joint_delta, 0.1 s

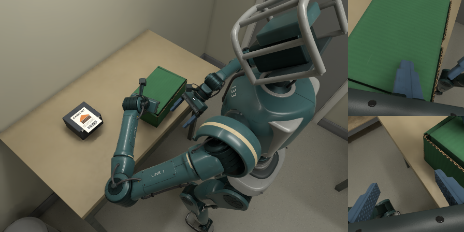R joints 41 35 -75 133 -146 58 21, 309 46 86, 27 70 -67, 93 -36 0, 90. L joints 53 49 -65 112 -96 53 -24, 442 68 109, 17 -68 -71, -97 -24 0, 0. Torso joints 439. Base. Camera -5 572 973, 31 -48 -82, -80 -60 5

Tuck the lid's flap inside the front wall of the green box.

R486505490479492470480500 L488500494501488490499501
